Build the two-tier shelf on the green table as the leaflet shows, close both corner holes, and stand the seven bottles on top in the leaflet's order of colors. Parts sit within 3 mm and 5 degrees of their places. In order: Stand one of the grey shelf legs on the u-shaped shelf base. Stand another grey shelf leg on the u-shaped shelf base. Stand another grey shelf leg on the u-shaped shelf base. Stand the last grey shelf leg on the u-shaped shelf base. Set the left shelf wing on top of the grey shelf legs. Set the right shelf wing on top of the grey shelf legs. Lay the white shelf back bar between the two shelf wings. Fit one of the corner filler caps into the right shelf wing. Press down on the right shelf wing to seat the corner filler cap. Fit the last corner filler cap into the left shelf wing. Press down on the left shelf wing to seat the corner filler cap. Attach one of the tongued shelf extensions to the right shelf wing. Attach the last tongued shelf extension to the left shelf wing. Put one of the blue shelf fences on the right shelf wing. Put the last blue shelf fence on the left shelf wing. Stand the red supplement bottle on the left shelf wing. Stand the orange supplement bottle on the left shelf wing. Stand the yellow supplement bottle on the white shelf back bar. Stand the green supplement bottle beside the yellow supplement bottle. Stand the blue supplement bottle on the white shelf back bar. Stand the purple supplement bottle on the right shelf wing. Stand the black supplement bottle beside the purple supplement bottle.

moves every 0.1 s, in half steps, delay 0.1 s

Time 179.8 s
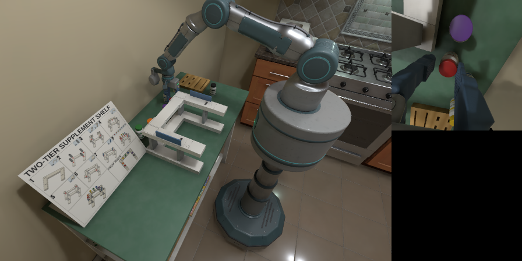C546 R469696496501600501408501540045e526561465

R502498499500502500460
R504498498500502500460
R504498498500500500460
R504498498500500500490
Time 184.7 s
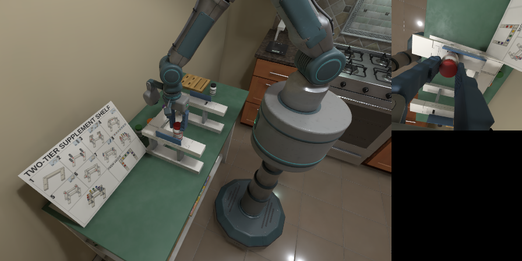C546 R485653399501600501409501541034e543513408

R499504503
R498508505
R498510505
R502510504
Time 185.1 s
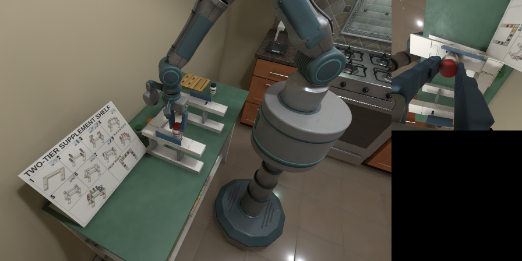C546 R485654400501600501409501541034e541514408

R503510503
R503508501
R503502501
hold
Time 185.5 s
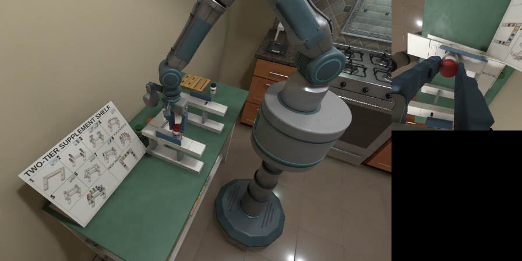C546 R485656400501600501409501541034e540515408

hold
R503500501500500500511
hold
hold
hold
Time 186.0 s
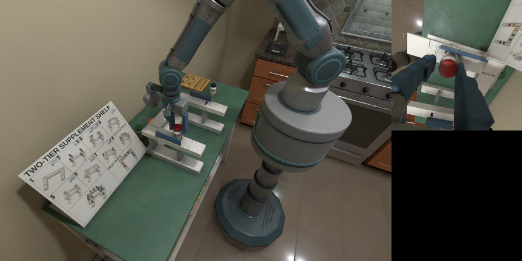C546 R485656400501600501409501541045e540515408

R503490501
R499480503
R496462506
R495442509
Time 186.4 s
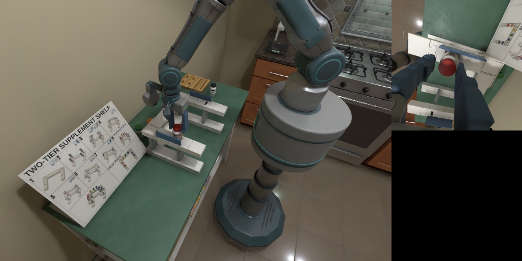C546 R484653401501600501409501541045e542513409

R485440525500496500500
R461454551500492500500
R441478574500488500500
R431498583500488500500
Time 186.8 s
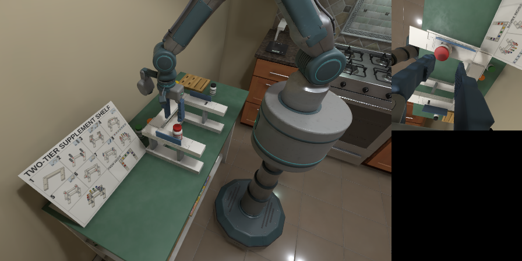C546 R476644410501600501407501536045e543512414

R432516583500488500500
R435530579500488500500
R438538577501486502500
R438542576501488502500
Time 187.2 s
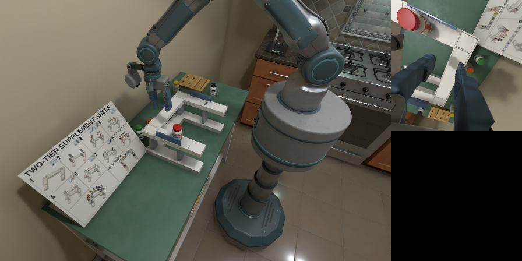C546 R462650426502600500404502527045e533523423

R439542576501488502500
R440542576501488502500
R444544572500488502500
R450548562501490504500
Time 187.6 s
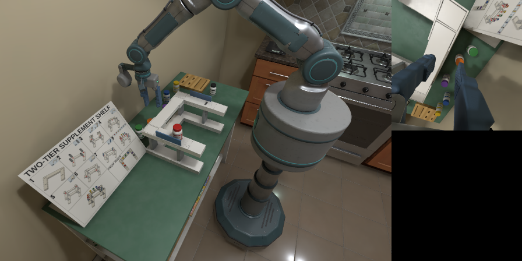C546 R449659441502600500402502519045e524538431

R464552546
R480552526500496502500
R493560509
R500576502
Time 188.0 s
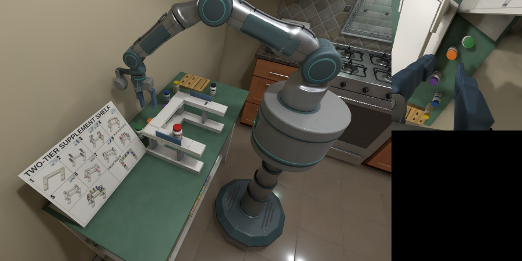C546 R443671448502600500401502515045e519550435

R502582500
R504570501
R502544502
R504518501
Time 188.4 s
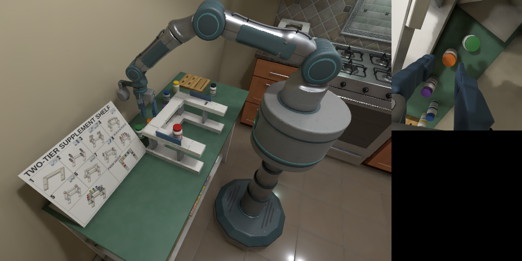C546 R443685448502600500401502515045e516561436

R504500499
hold
hold
hold
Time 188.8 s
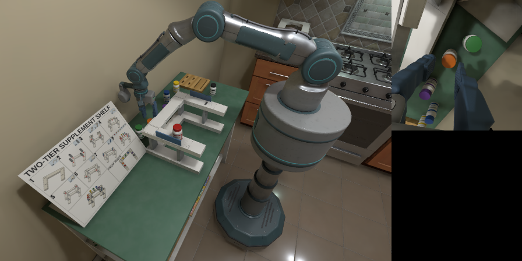C546 R443686448501600500401501515045e516561436

R502516502
R504532501
R504540501
R502534502500500502500
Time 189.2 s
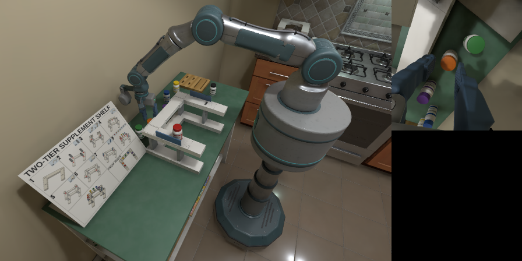C546 R443691448501600500401501515045e515566436

R506526501
R508516499
R506506499
hold
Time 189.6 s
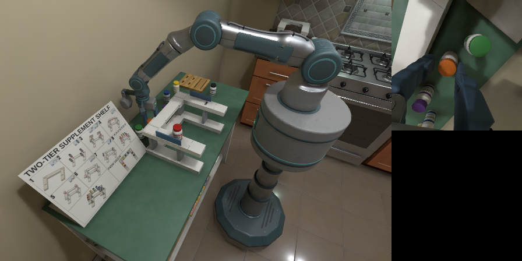C546 R444696448501600500401501515045e515568436

R504498501
R504496501500500500460
R504496501500500500460
R504496499500500500460
R504498499500500500465
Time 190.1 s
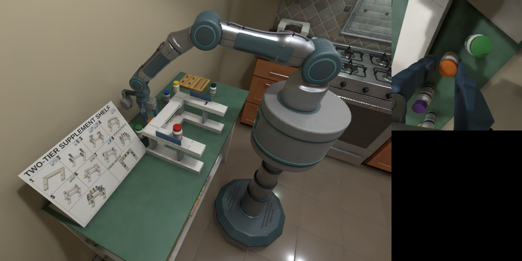C546 R444696448501600500401501515034e515568436

hold
R504498501
hold
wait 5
R504470501
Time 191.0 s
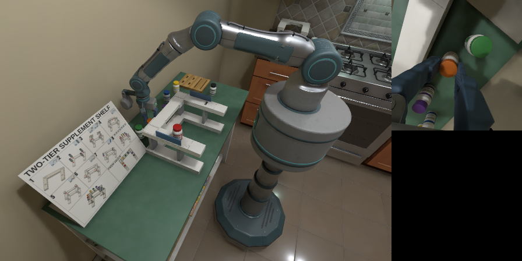C546 R444696448501600500401501515034e515568436

R504438501
R502404500
R506390497500498500500
R507380491500494500500
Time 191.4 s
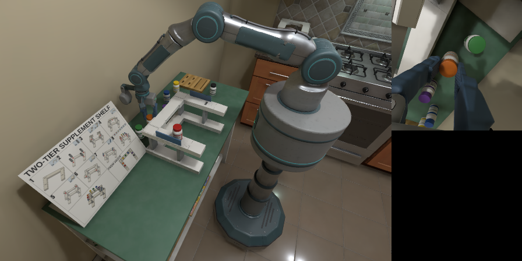C546 R444683448500600500401500515034e518555435

R513380482500490500500
R518384471500486498500
R526390463500482498500
R533406449500476498500
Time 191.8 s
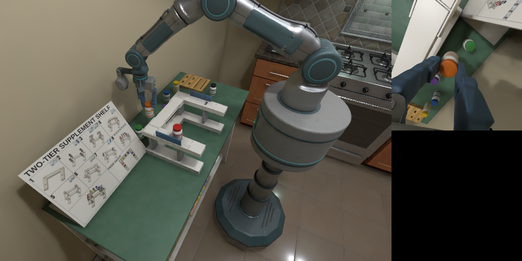C546 R447659443500600500400500507034e525537431

R540426435500468498500
R545450425500464498500
R547468424498462500500
R549478423498460500500
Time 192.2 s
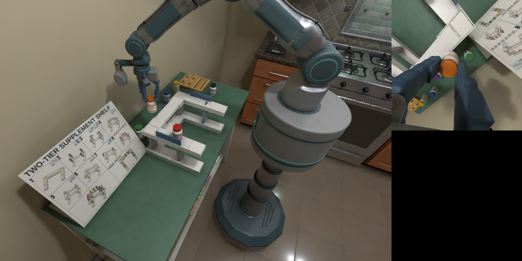C546 R454646430500600501401500485034e532524424

R549478423498460500500
R549478422501462498500
R550478422501462498500
R546486426498464499500
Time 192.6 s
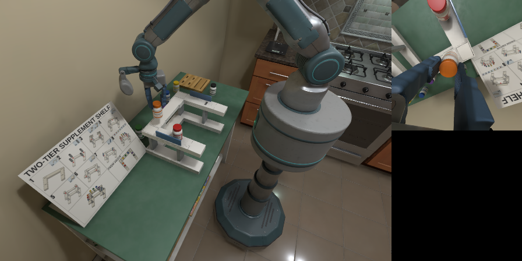C546 R464642414500600501409501458034e539516415

R540498437498468499500
R528522461498480499500
R514542483
R504552498
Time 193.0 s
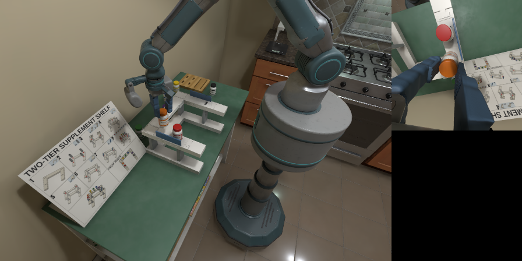C546 R471644402500600501419501441034e539516411

R500546503
R503528502
hold
hold
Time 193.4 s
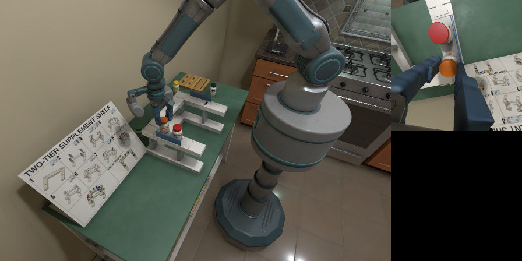C546 R470653402501600500419501442034e536519410

hold
R502504501500498500500
R500512500
R500516500
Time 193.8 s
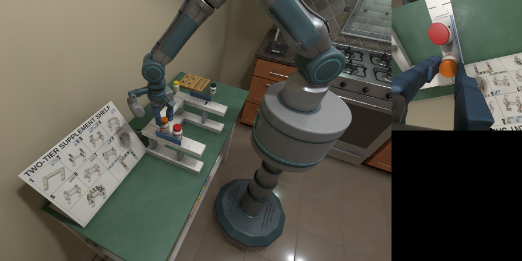C546 R471654402501600500419501441034e535520410

R502514501
hold
hold
hold
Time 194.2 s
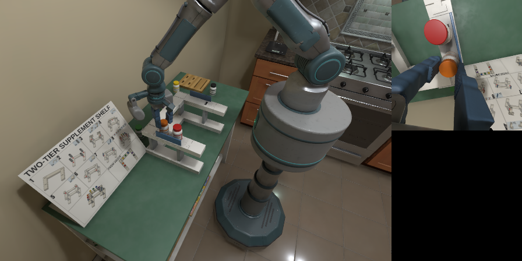C546 R470656402500600500419500441034e534521410

R504500501502500501511
hold
hold
hold
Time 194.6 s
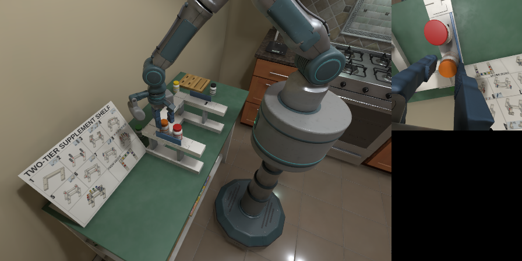C546 R470656402500600501419500441045e534521410

R502492501
R498482499498500499500
R497464500498498499500
R500442507
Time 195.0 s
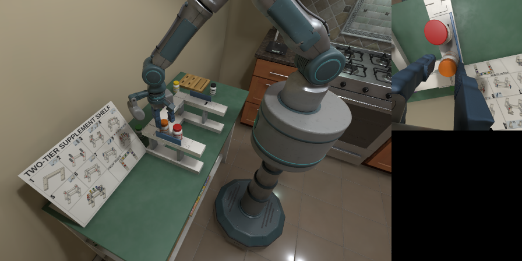C546 R470655402501600500420500441045e535520410

R504434528500490500500
R509450566500478500500
R509476600500468500500
R509498616500464500500
